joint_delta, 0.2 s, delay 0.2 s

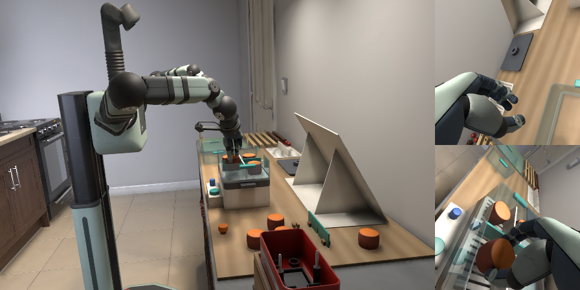R joints 142 67 40 111 46 -32 -108, 442 -265 170, 3 -1 -100, 34 94 0, 41, tips 12 12 104, 20 66 105, 5 66 105, -9 35 47. L joints 145 70 52 114 59 -12 -72, 473 298 218, 0 0 -100, -87 49 0, 16, tips 13 -25 104, 20 -54 105, 5 -53 105, -8 -34 55. Torso joints 753. Base. Camera 320 -1287 462, 7 97 -23, 99 -9 -6

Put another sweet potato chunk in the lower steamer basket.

R469509485508467529484485t501512498i499494499m500494499r500500500 L500500500501500500500501t500500500m500500500r500500499 B500500500
